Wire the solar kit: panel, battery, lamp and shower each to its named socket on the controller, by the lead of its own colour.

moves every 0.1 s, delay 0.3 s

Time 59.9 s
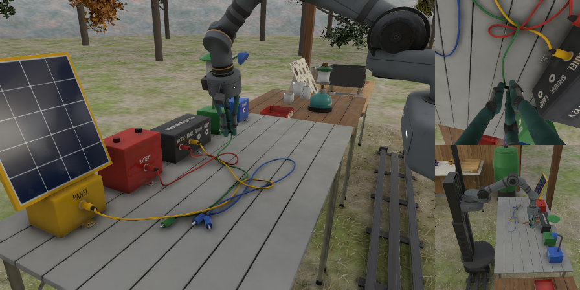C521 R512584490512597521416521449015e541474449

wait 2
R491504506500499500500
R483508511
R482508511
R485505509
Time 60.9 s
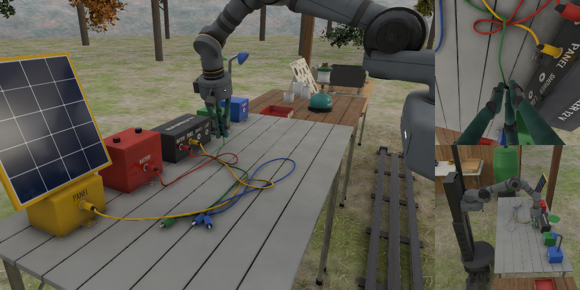C521 R504587495512597521417521449015e535483451

R493500504
R492500504501499501500
R492500504
hold
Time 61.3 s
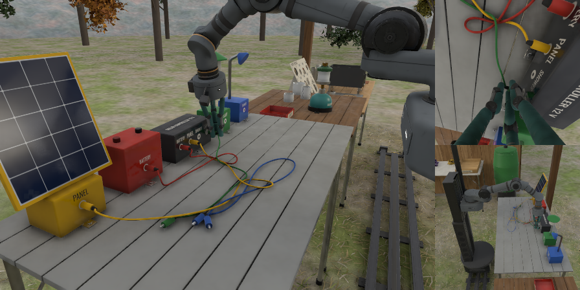C521 R501587496512597521417521449015e533487451

hold
R488500506
R484500508
R484500508
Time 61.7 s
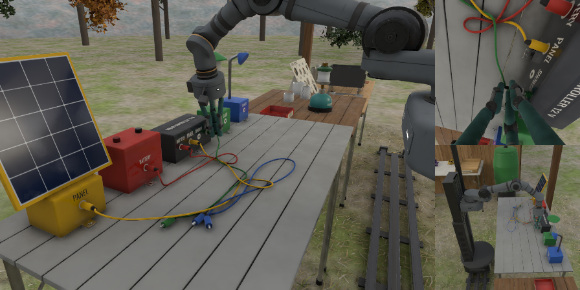C521 R501587496512597521417522449015e533487451

hold
hold
R487500506
R486500507
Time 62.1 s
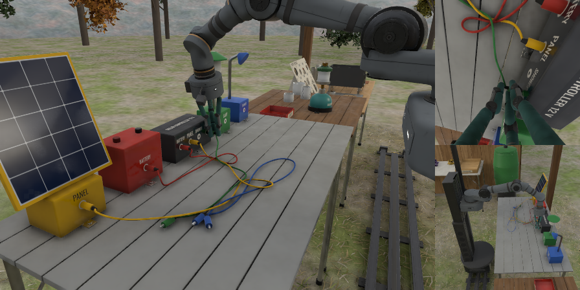C521 R500587497514597520417522449015e532490451

hold
hold
hold
R493500503
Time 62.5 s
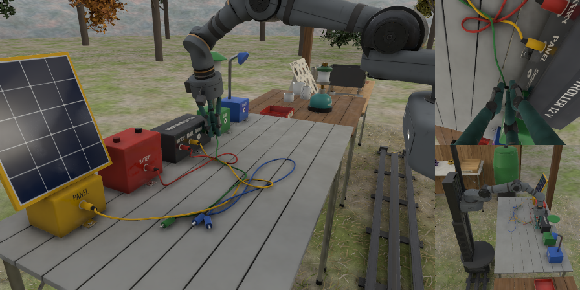C521 R500587497514597520417522449015e531491451

R500500500
R502500499
hold
hold
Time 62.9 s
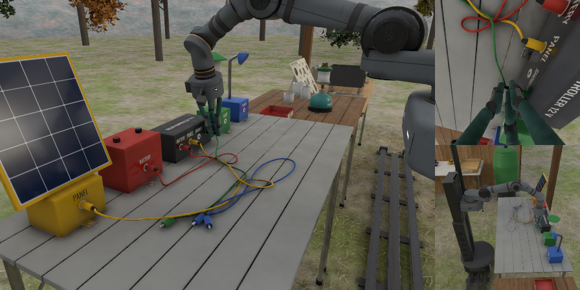C521 R500587497511597522417521448015e533487451

R502500499499500500512
hold
hold
hold
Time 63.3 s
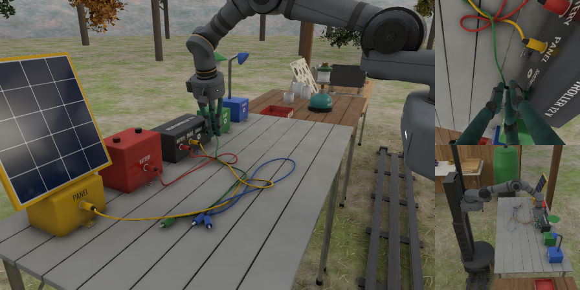C521 R500587497511597522417521448015e534486451

R501498499
R507491494
R512485486500499500500
R509488470499493500500
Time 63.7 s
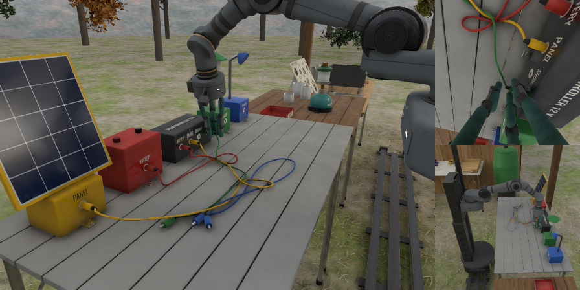C521 R501586496511597521417521448027e534486451

R501495454498486501500
R491499444497481501500e502479474
R485500441496479500513e498486472
R482500439495478500500
